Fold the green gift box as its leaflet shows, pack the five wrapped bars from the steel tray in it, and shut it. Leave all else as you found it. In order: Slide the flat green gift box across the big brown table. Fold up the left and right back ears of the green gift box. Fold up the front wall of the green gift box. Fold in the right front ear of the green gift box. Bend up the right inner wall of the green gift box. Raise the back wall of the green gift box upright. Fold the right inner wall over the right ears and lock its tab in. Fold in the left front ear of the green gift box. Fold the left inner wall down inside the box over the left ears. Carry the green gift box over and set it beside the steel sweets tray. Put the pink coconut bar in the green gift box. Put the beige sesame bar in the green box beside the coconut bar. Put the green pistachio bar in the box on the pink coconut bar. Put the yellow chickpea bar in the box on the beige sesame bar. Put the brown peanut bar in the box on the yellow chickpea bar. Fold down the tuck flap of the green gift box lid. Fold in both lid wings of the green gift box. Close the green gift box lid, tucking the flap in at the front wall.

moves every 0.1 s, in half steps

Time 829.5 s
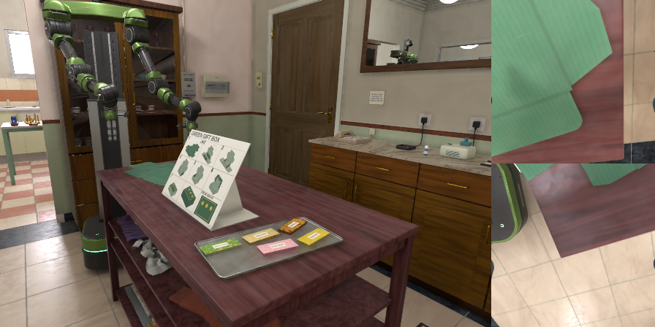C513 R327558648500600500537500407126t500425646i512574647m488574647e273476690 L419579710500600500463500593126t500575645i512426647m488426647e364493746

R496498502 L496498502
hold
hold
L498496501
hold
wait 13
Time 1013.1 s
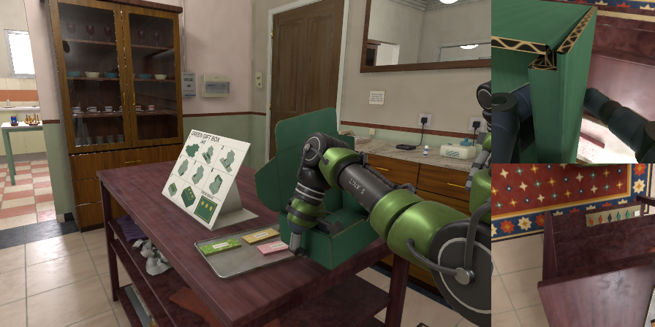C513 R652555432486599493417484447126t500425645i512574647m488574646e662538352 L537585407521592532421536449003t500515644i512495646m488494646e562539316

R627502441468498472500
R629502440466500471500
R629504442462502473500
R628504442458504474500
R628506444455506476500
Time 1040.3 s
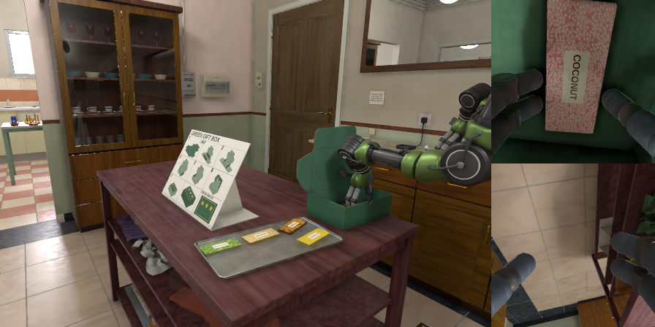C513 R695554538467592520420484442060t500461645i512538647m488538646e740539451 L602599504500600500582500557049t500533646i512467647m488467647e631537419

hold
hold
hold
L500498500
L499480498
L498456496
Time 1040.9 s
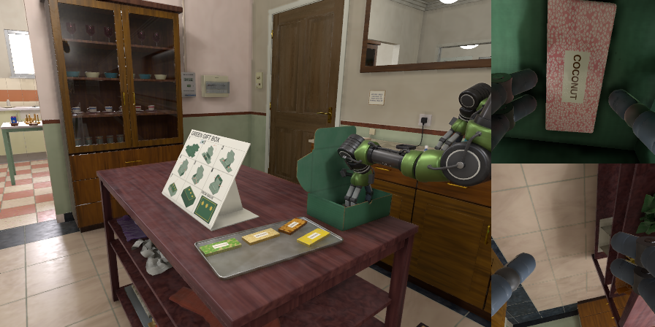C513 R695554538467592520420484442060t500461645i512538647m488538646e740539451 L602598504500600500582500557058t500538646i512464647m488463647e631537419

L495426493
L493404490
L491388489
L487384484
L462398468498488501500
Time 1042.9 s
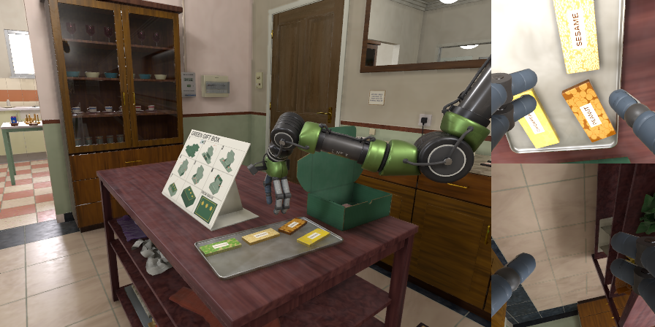C513 R695554538467592520420484442060t500461645i512538647m488538646e740539451 L521577458501600501469500595058t500538646i512463647m488463647e605531413

L400522456499456503500
hold
hold
L500500500499498503500
L503500501
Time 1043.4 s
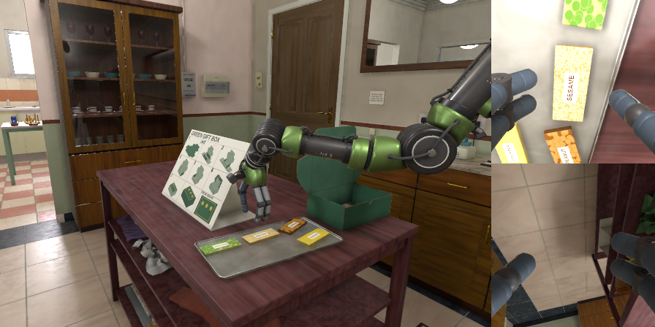C513 R695554538467592521420484442060t500461645i512538647m488538646e741539451 L505581451500600500446500584058t500538646i512463647m488463647e597527413

hold
L512514508
L533534521
L550552530
L556560533
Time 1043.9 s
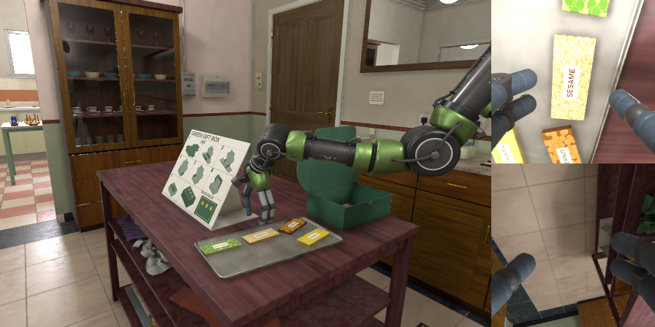C513 R694554538467592521420484442060t500461645i512538647m488538646e740539451 L507584453500600500446500584058t500538646i512463647m488463647e601529413

L546556526
L531550517
L517542508
L508536503
L504528500
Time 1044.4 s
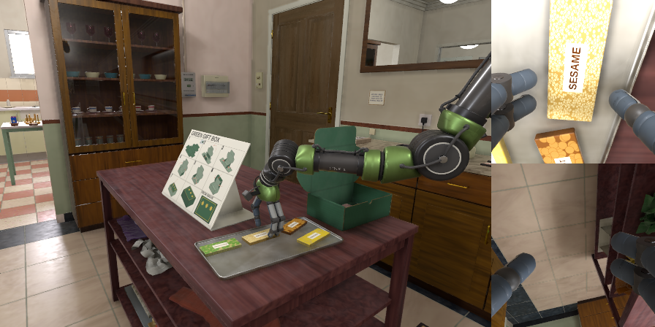C513 R695554538467592520420484442060t500461645i512538647m488538646e740539451 L515595458500600500446500584058t500538646i512463647m488463647e605531414

hold
L502506499
hold
hold
Lt500496500i500504500m500504500
Lt500495500i500505500m500505500
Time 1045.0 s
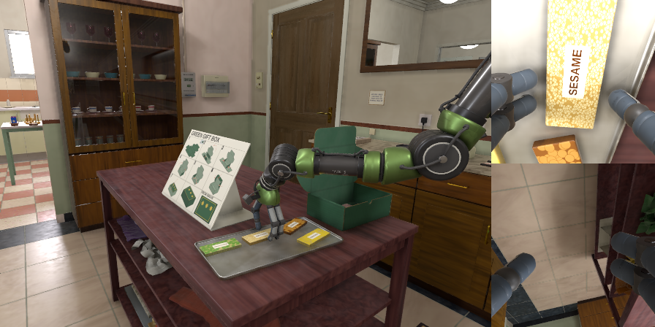C513 R695554538467592520420484442060t500461645i512538647m488538646e740539451 L515598458500600500446500584055t500537646i512465647m488464647e605531414

Lt500495500i500505500m500505500
Lt500495500i500505500m500506500
Lt500495500i500505500m500506500
Lt500495500i500505500m500506500
Lt500495500i500505500m500506500
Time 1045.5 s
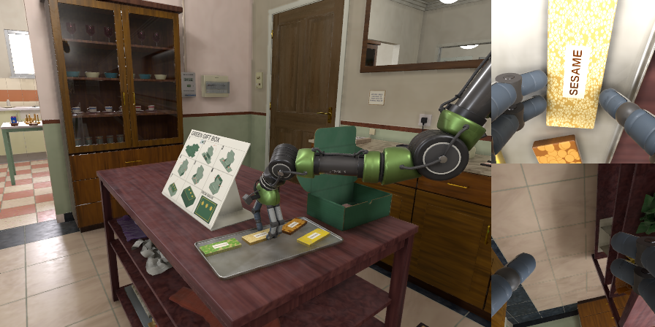C513 R695554538467592520420484442060t500461645i512538647m488538646e740539451 L515598458500600500446500584041t500530646i512472647m488472647e605531414

Lt500495500i500505500m500506500
Lt500498499i500501499m500502499
Lt500495498i500504499m500504498
Lt500494498m500505498
hold
Li500504499
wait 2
L502478499i500504499
L507452501500502500500
L526432510500514500500t500496499i500504499m500504499
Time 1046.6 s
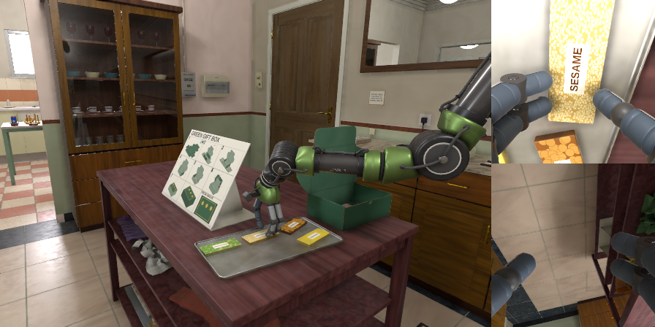C513 R695554538467592520420484442060t500461645i512538647m488538646e740539451 L515596458500600500446500584032t500525644i512475646m488476646e606531413

L550426520500530500500t500496500i500504500m500504500
L576434530500546500500t500500501i500501501m500501501
L563456525500540500500t500498501i500503501m500503501
L539480514t500498501i500503501m500503501
Lt500497501i500504500m500504500
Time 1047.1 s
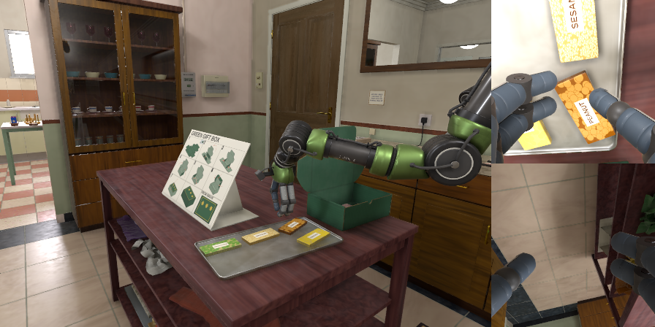C513 R695554538467592520420484442060t500461645i512538647m488538646e740539451 L526583462499600500468500595024t500521645i512480646m488480647e612534413

Lt500496500i500505500m500505500
Lt500496500i500505500m500505500
L502500499500500500500t500495500i500505500m500505500
Lt500496500i500505500m500505500
Lt500496500i500505500m500505500
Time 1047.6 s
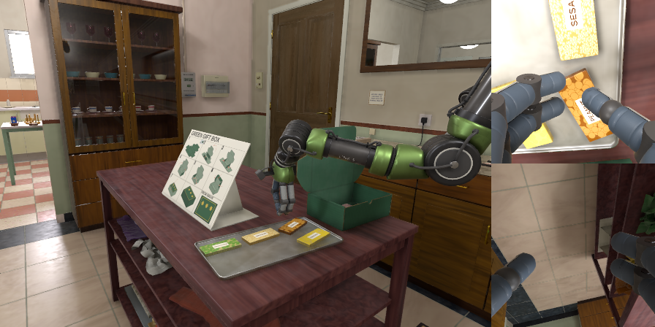C513 R695554538467592520420484442060t500461645i512538647m488538646e740539451 L526583462500600500469500595013t500516645i512486647m488486647e612534413

Lt500495500i500505500m500505500
Li500505500m500505500
Lt500496500i500505500m500505500
L498500496t500503500i500497500m500496500
L468498481500488500500t500512500i500487500m500487500
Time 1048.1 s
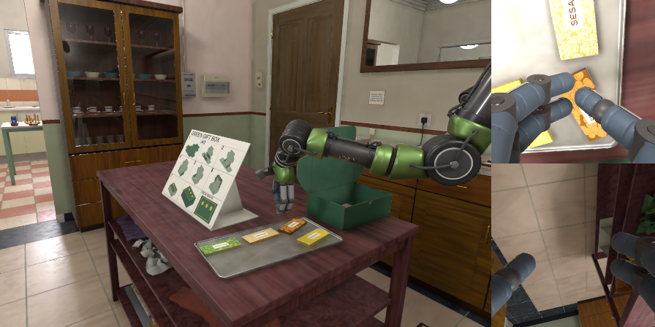C513 R695554538467592520420484442060t500461645i512538647m488538646e740539451 L526583463500600500469500595000t500510645i512492647m488493647e612534413

L429496461500474500500t500520500i500478500m500478500
L395492443500464500500t500525500i500476500m500476500
L383492437500460500500i500481500m500480500
L409492452500470500500
L451496473t500504500
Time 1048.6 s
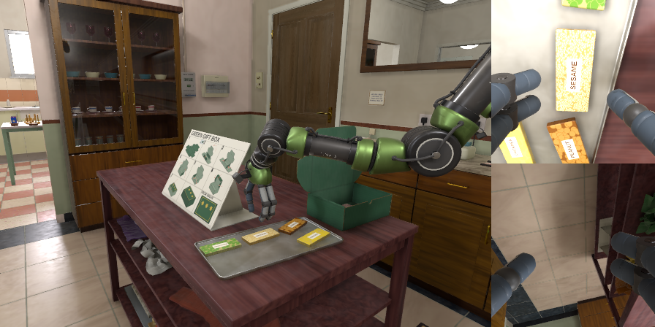C513 R694554538467592520420484442060t500461645i512538647m488538646e740539451 L507581453501600500448500585055t500537645i512465647m488465647e599528413

L487498490501494502500m500498500
hold
hold
L502500499
L509510505
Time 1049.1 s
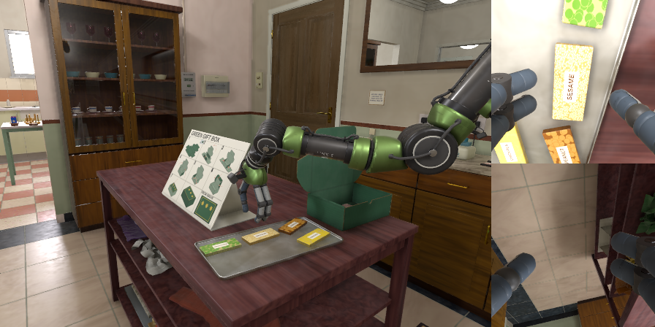C513 R695554538467592521420484442060t500461645i512538647m488538646e741539451 L505581452500600500446500584058t500538646i512463647m488463647e598527413

L527532517
L544556527
L553566531
L547564528
L535556520
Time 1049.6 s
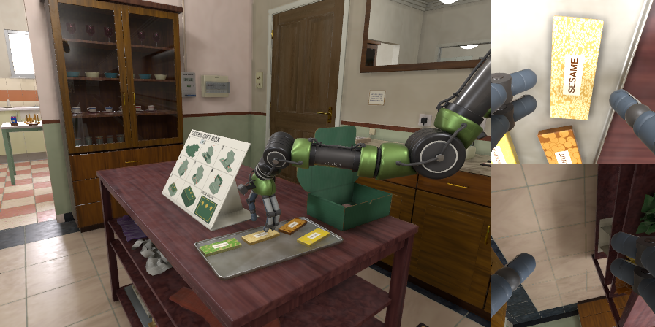C513 R695554538467592520420484442060t500461645i512538647m488538646e740539451 L512591457500600500446500584058t500538646i512463647m488463647e604530413

L520548511
L509540505
L503532501
L502520499
hold
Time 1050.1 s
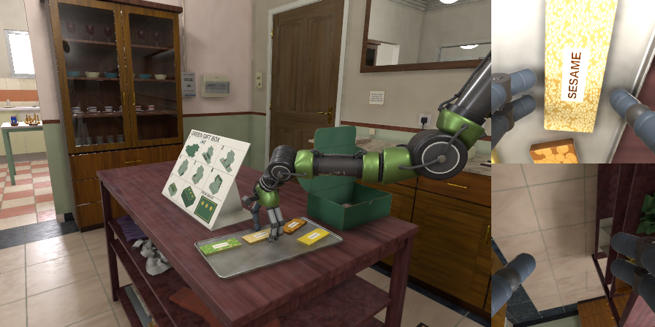C513 R695554538467592521420484442060t500461645i512538647m488538646e740539451 L515599458500600500446500584059t500538646i512463647m488463647e604531414

hold
L502506499500500500500
hold
Lt500497500i500502500m500503500
Lt500495500i500505500m500505500
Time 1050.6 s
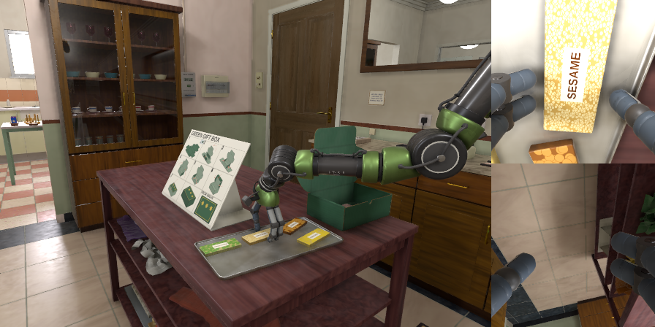C513 R695554538467592520420484442060t500461645i512538647m488538646e740539451 L515599458500600500446500584058t500538646i512463647m488463647e604530414

hold
Lt500495500i500505500m500505500
Lt500495500i500505500m500505500
Lt500495500i500505500m500505500
Lt500495500i500505500m500505500
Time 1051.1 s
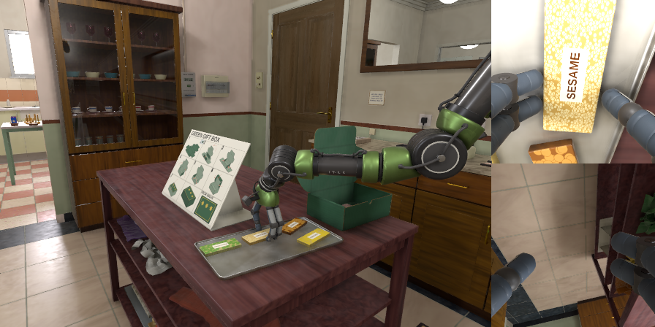C513 R695554538467592520420484442060t500461645i512538647m488538646e740539451 L514599458500600500446500584047t500532646i512468647m488468647e604531414

Lt500495500i500505500m500505500
Lt500495500i500505500m500505500
Lt500499500i500500501m500505500
Lt500497499i500502500m500502500
Lt500493498i500504499m500504499
Lt500490497i500506498m500506498
hold
Li500507499m500507499
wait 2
L504480498
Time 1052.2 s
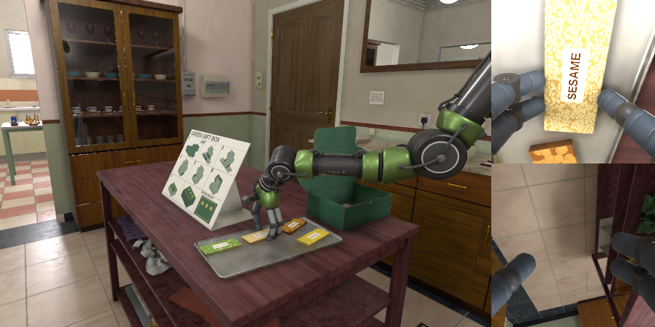C513 R695554538467592520420484442060t500461645i512538647m488538646e740539451 L514599458500600500446500584040t500528645i512471646m488471646e604531414

L509456500500502500500
L526432509500514500500
L552424519500530500500
L581430530500550500500
L601438537500562500500
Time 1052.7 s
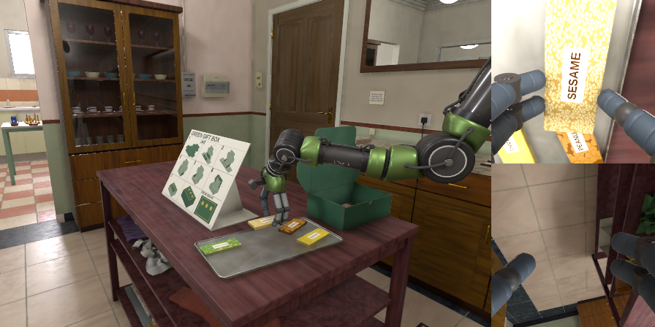C513 R695554538467592521420484442060t500461645i512538647m488538646e740539451 L522587461500600500459500591040t500528645i512471647m488471647e610533413

L612444543500568500500
L615446544500572500500
L615448544502572499500
L615448544501572497500
L614452546499572498500
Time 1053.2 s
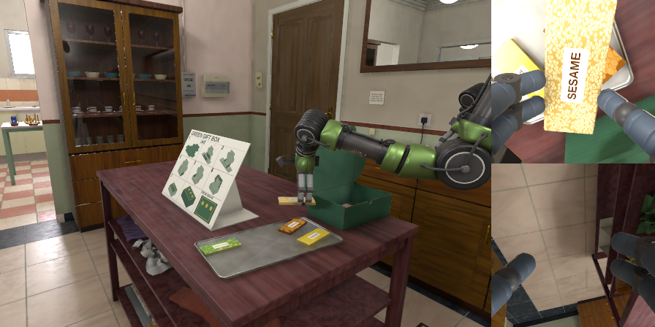C513 R695554538467592520420484442060t500461645i512538647m488538646e740539451 L546575470499600500509500600040t500528645i512471647m488471647e619536412

L616456550499572498500
L616468556499572498500
L616480561501572497500
L616490565501572497500
L615496568501572497500
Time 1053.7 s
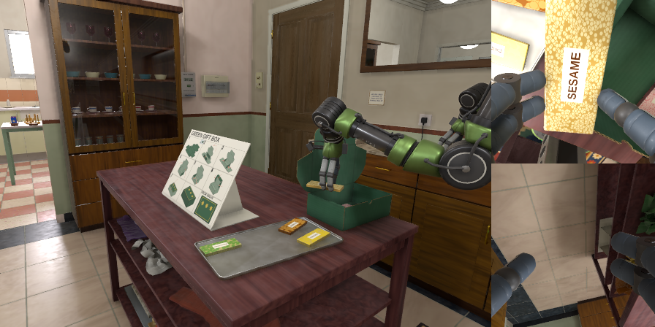C513 R695554538467592520420484442060t500461645i512538647m488538646e740539451 L570568482499600500558500581040t500528645i512471647m488471647e624537415

L609510566502570499500
L597526558502564499500
L567558539500544500500
L534584518499524498500
L510602502
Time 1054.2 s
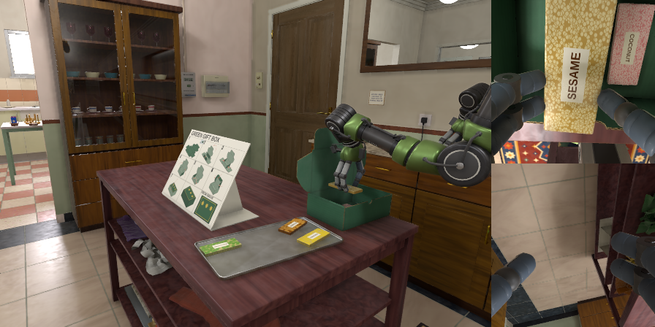C513 R695554538467592520420484442060t500461645i512538647m488538646e740539451 L588576493499600500586500552040t500528645i512471647m488471647e627537418

L498604496
L496594495
L496580495
L498562496
L499546498
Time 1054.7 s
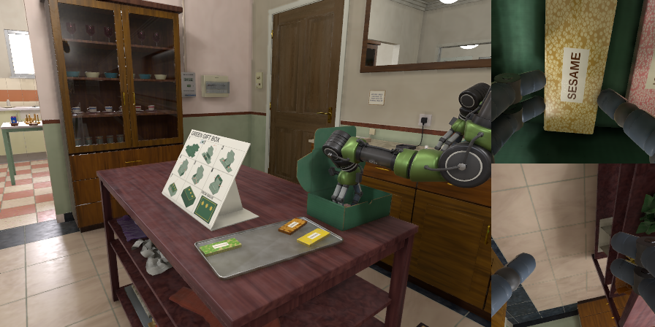C513 R695554538467592520420484442060t500461645i512538647m488538646e740539451 L587595492501600500586500551040t500528645i512471647m488471647e628537417

L500528500
hold
hold
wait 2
Lt500496499i500504499m500504499
Lt500501500i500501500m500501500
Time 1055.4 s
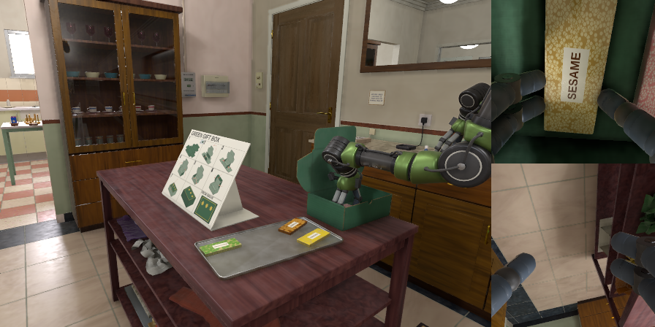C513 R695554538467592520420484442060t500461645i512538647m488538646e740539451 L587599492500600500586500551041t500529645i512470647m488471647e627537417

Lt500502500i500498500m500498500
Lt500502500i500497500m500497500
Lt500503500i500496500m500495500
L501502497t500507500i500493500m500493500
Lt500507500
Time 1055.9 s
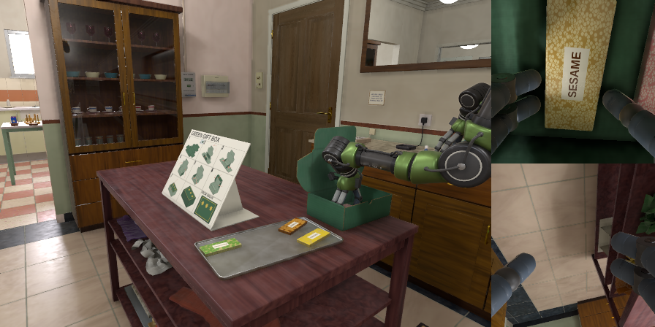C513 R695554538467592520420484442060t500461645i512538647m488538646e740539451 L587599492500600500586500551052t500534645i512465647m488465647e627537417

Li500496500
hold
hold
L502488499
L504468500
L507438501
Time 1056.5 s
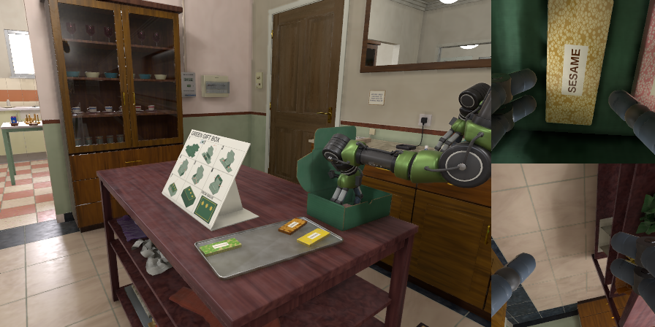C513 R695554538467592520420484442060t500461645i512538647m488538646e740539451 L587596492500600500586500551058t500538645i512463647m488463647e628537417

L510410502
L514390503
L514380503
L492390492500490500500
L450416471500474500500
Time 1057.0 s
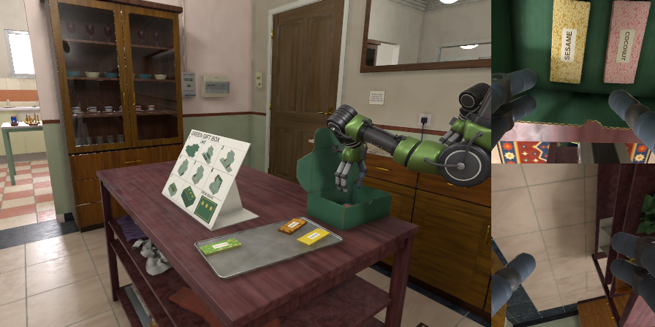C513 R695554538467592520420484442060t500461645i512538647m488538646e740539451 L589574493500600501586500552058t500538645i512463647m488463647e628537418

L406452449500458500500
L373486433500450500500
L358508424500446500500
L352518420498442501500
L350520421498442501500
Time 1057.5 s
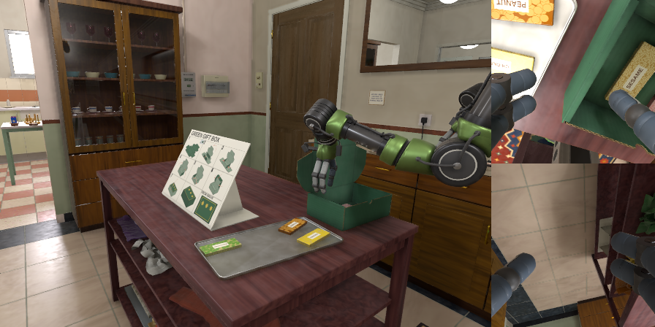C513 R695554538467592520420484442060t500461645i512538647m488538646e740539451 L560570478501600500558499581058t500538645i512463647m488463647e620536416

L349520419498440501500
L350520421498442501500
L350520421499442503500
L350522421499442503500
L350522421499440503500
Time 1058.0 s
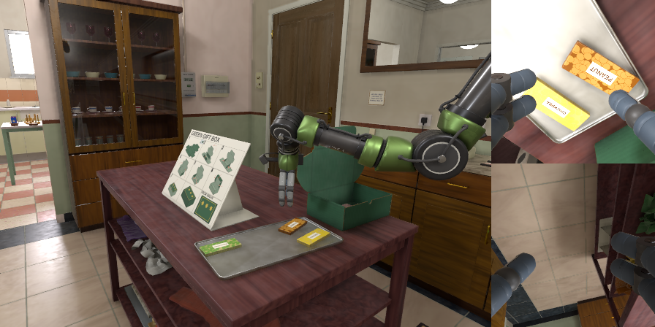C513 R695554538467592520420484442060t500461645i512538647m488538646e740539451 L528574462501600500519500598058t500538645i512463647m488463647e606531415

L350520421501440502500
L350520421499440503500
L350520421499442503500
L350520421499442503500
L360518428499444503500
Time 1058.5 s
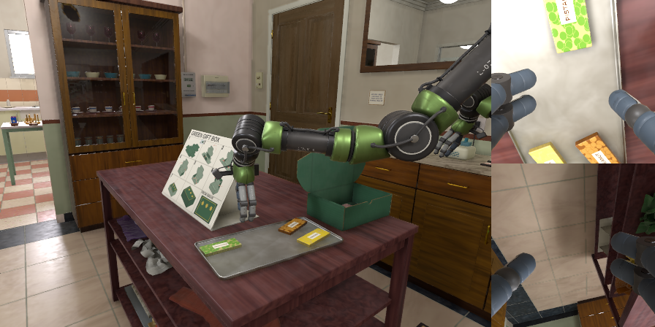C513 R695554538467592520420484442060t500461645i512538647m488538646e741539451 L495579446502600500475500597058t500538645i512463647m488463647e586520412

L376516436499450503500
L390514443499456503500
L415510456499468503500
L452504475499480503500
L483502490
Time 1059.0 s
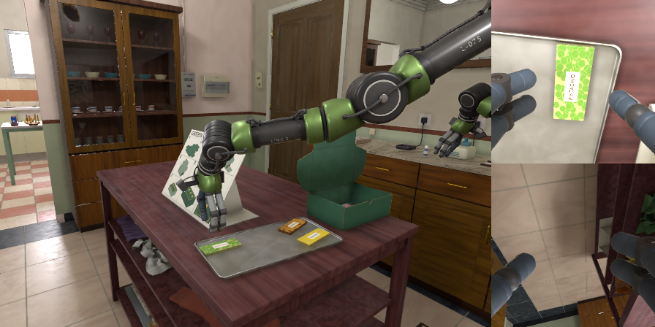C513 R694554538467592521420484442060t500461645i512538647m488538646e741539451 L476581436501600500451500587058t500538645i512463647m488463647e566500410

L500500500499498503500
L503500501
hold
hold
L525524513
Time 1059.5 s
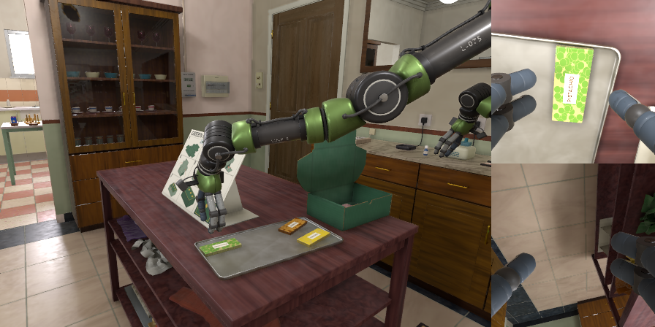C513 R695554538467592521420484442060t500461645i512538647m488538646e741539451 L475581436500600500450500587058t500538645i512463647m488463647e566500410

L548548525
L563566534500502500500
L560564533
L545558524
L531552515
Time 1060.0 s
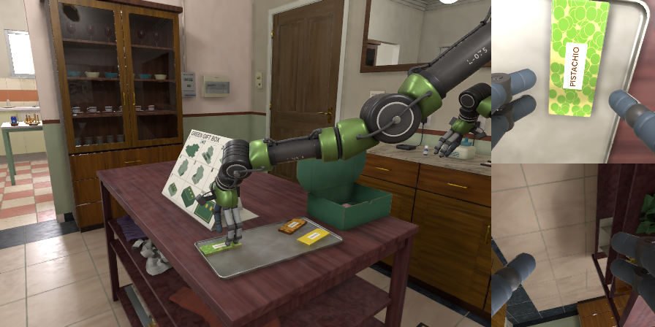C513 R695554538467592520420484442060t500461645i512538647m488538646e741539451 L486594442500600500451500587058t500538645i512463647m488463647e575511412

L513544505
L507538501
L503522501
L502510499
hold
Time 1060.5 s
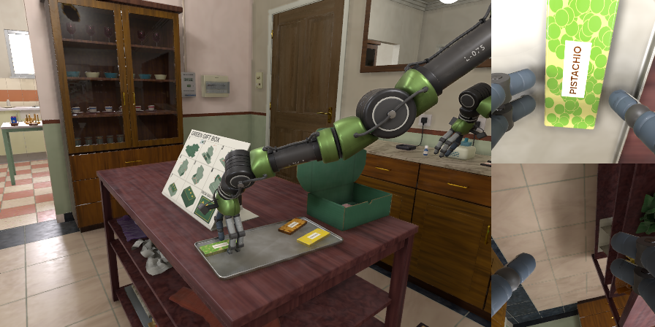C513 R695554538467592521420484442060t500461645i512538647m488538646e741539451 L487599442500600500451500587058t500538645i512463646m488462646e573508413

hold
hold
Lt500496500i500504500m500504500
Lt500495500i500505500m500505500
hold
Lt500496500i500505500m500505500
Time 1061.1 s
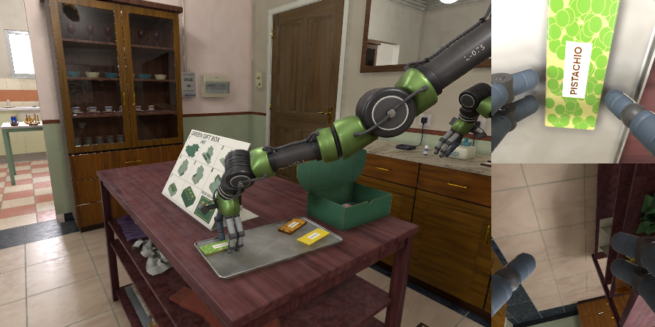C513 R695554538467592521420484442060t500461645i512538647m488538646e740539451 L487599442500600500451501587051t500534645i512465646m488465646e573508413

Lt500496500i500505500m500505500
Lt500496500m500505500
Lt500496500i500505500m500505500
Lt500496500i500505500m500505500
Lt500496500m500505500
Lt500501500i500505500m500500501
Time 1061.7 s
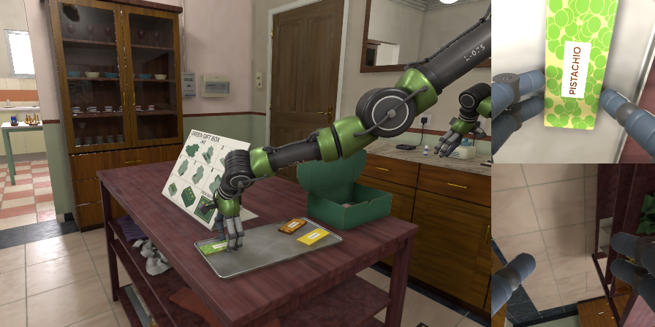C513 R695554538467592521420484442060t500461645i512538647m488538646e740539451 L487599442500600500451500587043t500530645i512470646m488470646e573508413

L504506500t500498500i500501500m500502500
Lt500495499i500503499m500504499
Lt500490498i500505499m500506499
Lt500491498i500506499
Lm500507499
Li500507499
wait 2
L504480500
L510454502500502500500
L536432517501514502500
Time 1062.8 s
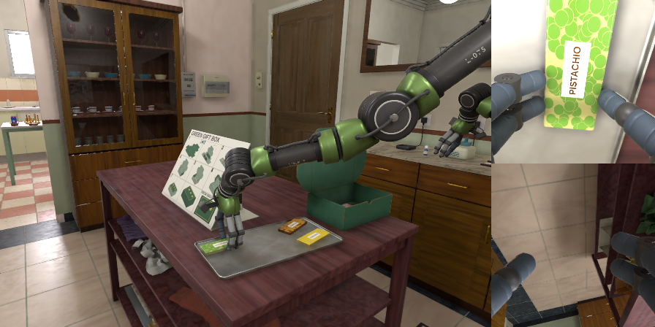C513 R694554538467592520420484442060t500461645i512538647m488538646e740539451 L487598443501600500451500587040t500528645i512471646m488471646e575511412

L575426533501528502500
L616436550500542500500
L639444559500550500500
L649454566499556498500
L652456569499558498500
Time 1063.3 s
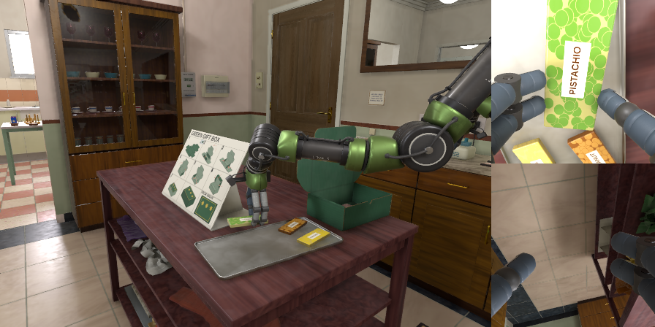C513 R695554538467592521420484442060t500461645i512538647m488538646e741539451 L509583453499600500478500598040t500528645i512471646m488471646e597527412

L653458571499560498500
L655456570501560497500
L655456570501558497500
L654456568501558497500
L653460571501558497500
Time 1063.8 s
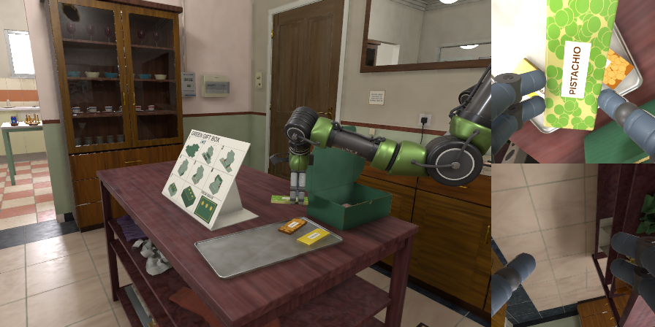C513 R695554538467592521420484442060t500461645i512538647m488538646e740539451 L542574467499600500521500598040t500528645i512471646m488471646e615535413

L652466574500560500500
L652476578500560500500
L652484584501560497500
L651492587501558497500
L648496590501558497500
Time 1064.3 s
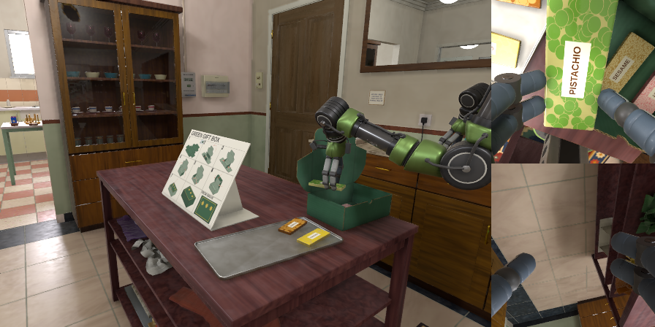C513 R695554538467592520420484442060t500461645i512538647m488538646e740539451 L574568484499600500560501580040t500528645i512471646m488471646e626537415

L648500589501558497500
L641506585501556497500
L615536568501546497500
L582570547502530499500
L547596528502516499500
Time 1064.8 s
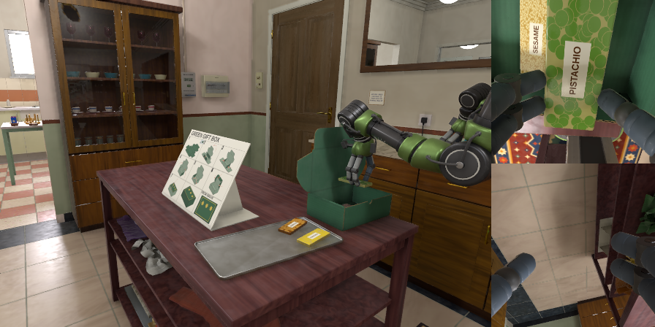C513 R695554538467592520420484442060t500461645i512538647m488538646e740539451 L600573500500600500585500553040t500528645i512471646m488471646e630537419

L525606513
L511600506
L507588501
L504568500
L504550498
